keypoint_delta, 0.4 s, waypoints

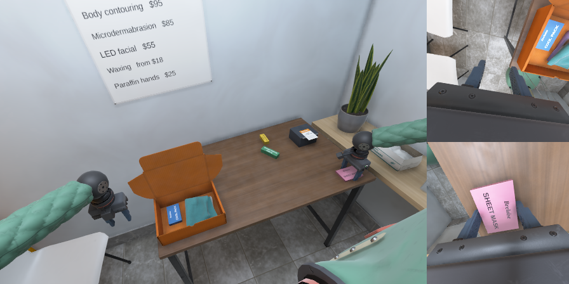R 589 842 679, 0 100 0, -26 0 96, 69. L -425 660 391, 0 100 0, 96 0 29, 50. Base. Camera 856, -7 64 77, 99 12 0

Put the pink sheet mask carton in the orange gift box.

R467431498499499505502499497 L500500500 B500500500
